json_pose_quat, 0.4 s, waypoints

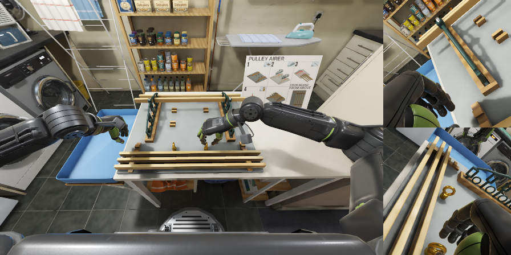R 403 -74 86, 1 4 -100, 14 99 4, 20, tips 15 29 124, 21 64 125, 4 65 125, -13 65 122, -28 67 109. L 400 276 127, -3 0 -100, -100 -2 3, 19, tips 15 -30 124, 21 -64 126, 4 -64 125, -13 -64 122, -28 -66 110. Base. Head 0 50. Camera 100 1 546, 64 0 -77, 0 -100 0
{"right": {"position": [0.403, -0.074, 0.086], "rotation": [0.002, 0.071, 0.997, 0.019], "gripper": 0.020, "thumb": [0.015, 0.029, 0.124], "index": [0.021, 0.064, 0.125], "middle": [0.004, 0.065, 0.125], "ring": [-0.013, 0.065, 0.122], "little": [-0.028, 0.067, 0.109]}, "left": {"position": [0.400, 0.276, 0.127], "rotation": [0.012, 0.712, -0.701, -0.011], "gripper": 0.019, "thumb": [0.015, -0.030, 0.124], "index": [0.021, -0.064, 0.126], "middle": [0.004, -0.064, 0.125], "ring": [-0.013, -0.064, 0.122], "little": [-0.028, -0.066, 0.110]}, "base": [0.000, 0.000, 0.000], "head": [-0.001, 0.870]}

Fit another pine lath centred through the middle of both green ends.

{"right": {"position": [0.396, -0.089, 0.092], "rotation": [-0.004, 0.262, 0.965, 0.011], "gripper": 0.010, "thumb": [0.016, 0.039, 0.122], "index": [0.021, 0.058, 0.124], "middle": [0.004, 0.062, 0.124], "ring": [-0.013, 0.064, 0.122], "little": [-0.028, 0.066, 0.109]}, "left": {"middle": [0.004, -0.063, 0.125], "ring": [-0.013, -0.063, 0.122]}, "base": [0.001, 0.000, 0.000]}
